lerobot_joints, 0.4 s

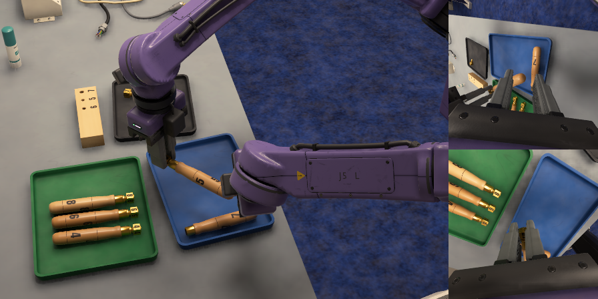R joints 128 12 14 65 1 -80 -88, 617 -273 109, -5 -3 -100, -87 -49 5, 13. L joints 117 2 49 68 12 -63 29, 537 -115 140, -16 -62 -77, 20 75 -64, 34. Torso joints 686. Camera 901 636 976, -30 -68 -67, -91 41 -1
{"right_j1.pos": 127.7, "right_j2.pos": 12.1, "right_j3.pos": 13.8, "right_j4.pos": 65.2, "right_j5.pos": 1.4, "right_j6.pos": -80.4, "right_j7.pos": -88.2, "right_grip.pos": 14, "left_j1.pos": 117.4, "left_j2.pos": 2.0, "left_j3.pos": 49.4, "left_j4.pos": 67.6, "left_j5.pos": 11.7, "left_j6.pos": -63.2, "left_j7.pos": 28.8, "left_grip.pos": 36, "t1.pos": 686.2}

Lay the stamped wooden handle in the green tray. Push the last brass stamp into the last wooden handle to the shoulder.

{"right_j1.pos": 126.1, "right_j2.pos": 10.4, "right_j3.pos": 9.5, "right_j4.pos": 62.3, "right_j5.pos": 7.1, "right_j6.pos": -79.9, "right_j7.pos": -70.4, "right_grip.pos": 0, "left_j1.pos": 118.3, "left_j2.pos": 1.4, "left_j3.pos": 48.8, "left_j4.pos": 67.4, "left_j5.pos": 11.4, "left_j6.pos": -64.1, "left_j7.pos": 29.9, "left_grip.pos": 36, "t1.pos": 686.2}
